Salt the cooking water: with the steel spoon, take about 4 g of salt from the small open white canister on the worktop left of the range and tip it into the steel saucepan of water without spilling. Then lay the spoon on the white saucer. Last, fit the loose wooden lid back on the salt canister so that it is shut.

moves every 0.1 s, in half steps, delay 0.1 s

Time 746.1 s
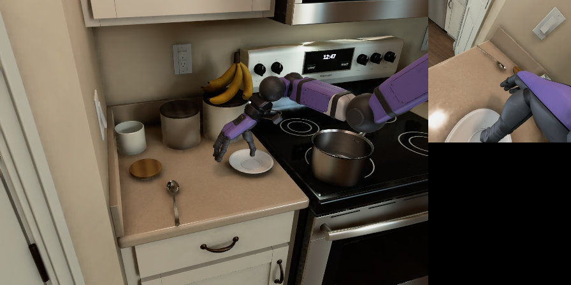C530 R514634465500600500404500472093t515490622i521603619m504605623r487605619l472601598e592582433

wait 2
Ri501500500r500493502l500498501
Ri502500500m501500500r500464501l501481507
Rm502500500r501442485l504457503
Rm502500500r503438464l509439482
Ri501500500r504460461l509451468
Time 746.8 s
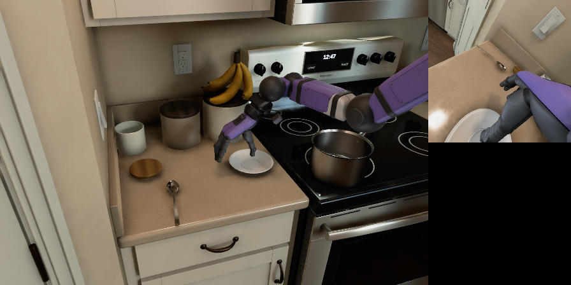C530 R514634465500600500404500472093t515490622i523603619m505605623r487572621l473583605e592582433

Rr503483471l507473470
Rr501497489l503492483
Rt500501500m500499500r500499494
R499500490502502502500t500509500i500492502m500491500r500499497l501499497
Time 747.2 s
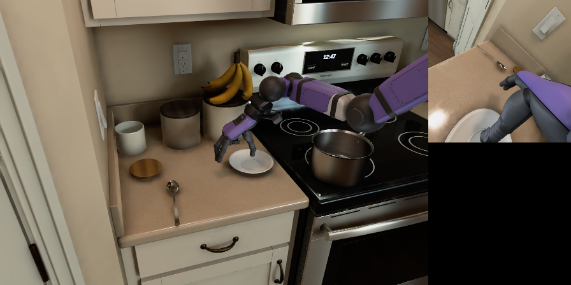C530 R514634465500600500404500472093t515490622i524603619m506605623r491532581l481533574e592582433

R500502474506502503500t500512500i500490503m500488500
R504502448511504508500t500511500m500488500
R505496424516508513500t500511500i500492502m500488500
R514488407518510513500t500512500i500490501m500488500
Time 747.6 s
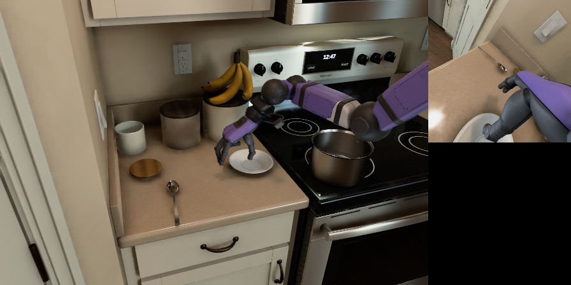C530 R514634460497600505404498473078t515501622i524595622m506594623r491532579l481532571e595588427

R520476406516508515500t500510500i500488501m500488500
R521474424512506512500t500507500i500487500m500488500
R516482448507506509500t500505500i500488500m500488500
R506488473503504507500t500505500i500489500m500488500
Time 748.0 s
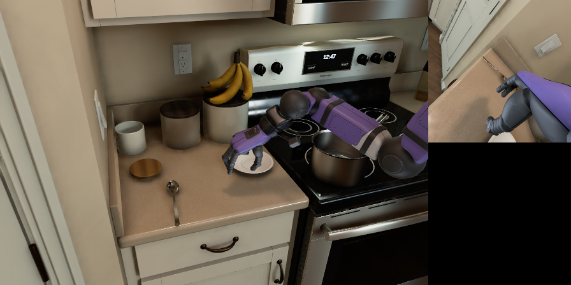C530 R518630441488598517403492479053t515512622i524582623m506580623r491531579l481532571e607599406

Rt500506500i500495500m500494500
R500498500t500507500i500495500m500496500
Rt500508500i500496500
Rt500508500
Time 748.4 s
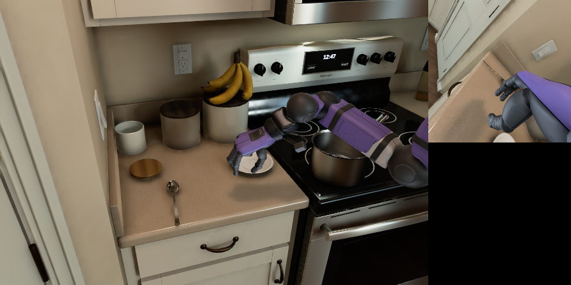C530 R519628438486597518403490480036t515519622i524572623m506569623r491531579l481532571e610600402

Rt500505498i499494499m500496498r500500498l501500499
Rt500502500i500499500m501500500r500500499l501500500 B503500500
Rt500501500 B512500500
Rm500502501 B526500500
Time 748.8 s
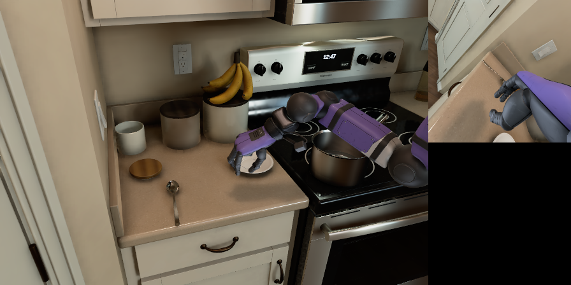C530 R519628438486597518403490480025t515526621i523566623m506566622r491532578l482532570e609600402

B540500500
B551500500
R498500500 B558500500
B560501500
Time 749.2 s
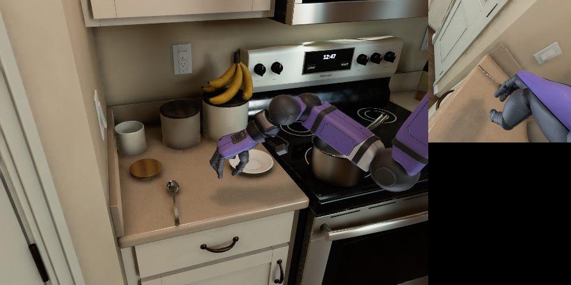C530 R504628433486597518403489480026t515526622i524568623m506568623r491532578l482532570e594600397

B559501501
B554500501
B545500500
B532500500
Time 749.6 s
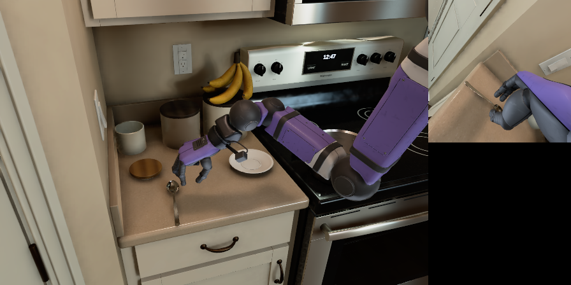C530 R479628426486597518403489480026t515527622i524568623m506568623r491532578l482532570e570600390

hold
hold
hold
hold
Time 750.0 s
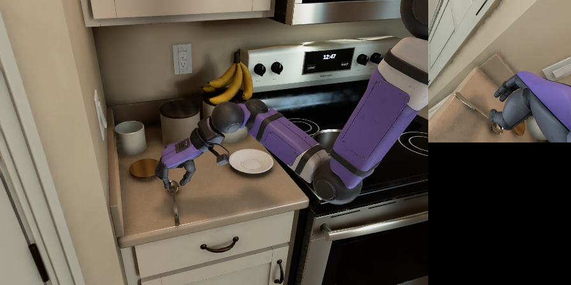C530 R471628424486597518403490480026t515527622i524568623m506568623r491532578l482532570e562600388

hold
hold
R500514500
R500530500500498498500
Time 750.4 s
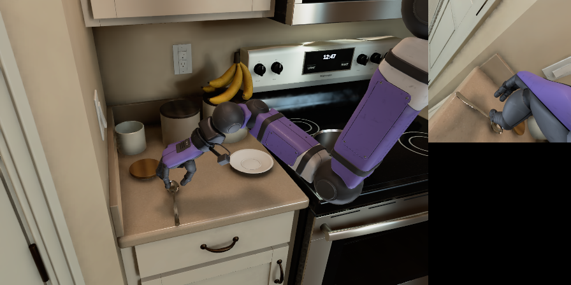C530 R471628424486597518403490480026t515527622i524568623m506568623r491532578l482532570e562600388

R498548500
R496558501500498500500
R500560500500498500500
R500550502502498500500
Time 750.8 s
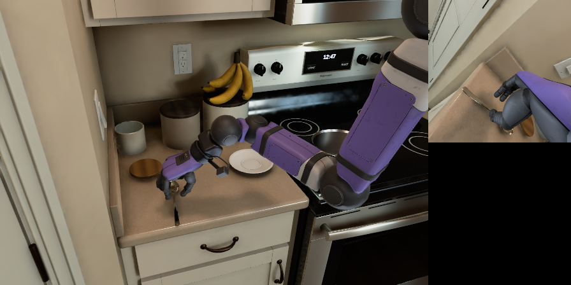C530 R471639424487598518403491479026t515527622i524568623m506568623r491532578l482532570e565601384

R500536500
R500526498
R500514500
R500508500
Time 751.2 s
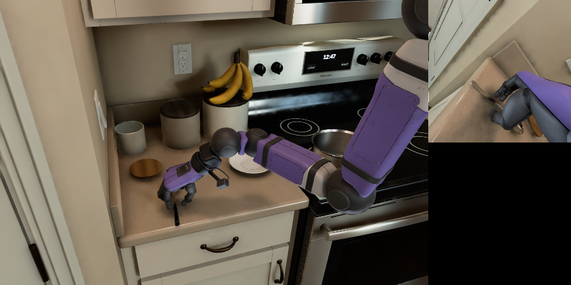C530 R471647424487597518403491478026t515527622i524568623m506568623r491532578l482532570e567602382

hold
R500502500
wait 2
R500506500
R500508500
hold
Rt500501500
R500508500
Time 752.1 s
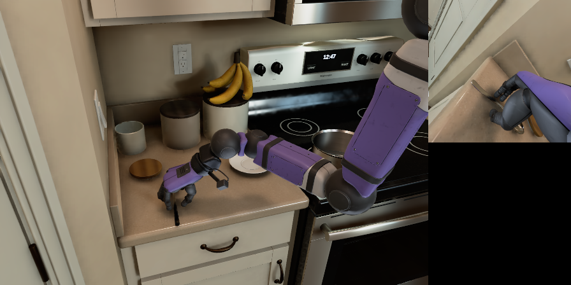C530 R471647424487597519403491478026t515527621i524568623m506568623r491532578l482532570e567602382

Rt500501501
Rt500503501i500495500m500495500
R500506500t500511501i500494500m500489500
R498506502t500511500i500494499m500494500
R497504504t500506500i500494499m500494500
R498502502498502502500t501505499
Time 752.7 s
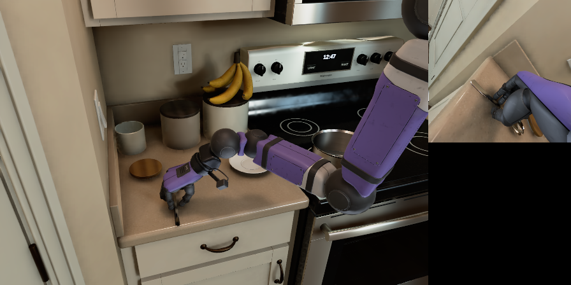C530 R471647424487597519403491478012t514534622i524562623m506560623r491532578l482532570e567602382

Ri500498500
R498500500500502502500t501501499i500501500
R496500501500504502500t501505499i499499500m500497499r500500499l501500500
R493500503500508502500t501509497i499496499m500494498r500499496l501500497
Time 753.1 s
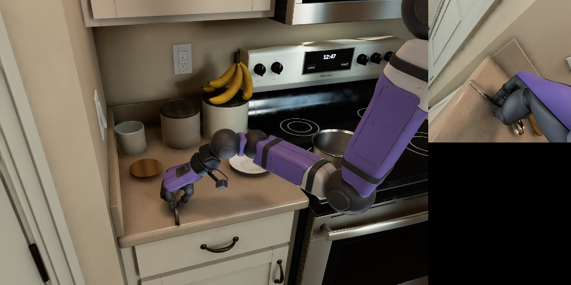C530 R470647424486597518403490480007t515536622i524559622m506558623r491532578l482532570e567602381

R490500501500520500500i499497499l502499496
R487500490500530500500t501506498m500496498r500499496
R491500468500534500500t501507498m500496498r500499496l502499496
R497500453502534500500t501509497i500497500m499495498r500499496l501499496
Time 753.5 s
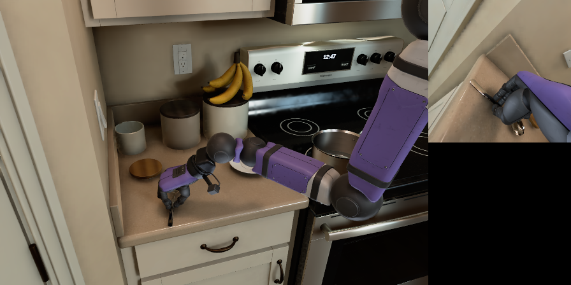C530 R468647423489597520401490496005t515538621i523559622m506557623r491531575l483531566e569603378

R505500438502530500500t501510496i500496499m499494497r500499496
R510500433500526500500t501510496r500499496l501500496
R509500443500520500500i499495499r500499496
R506500460500512500500t500506497i499497499m500496498r500499496l501500497
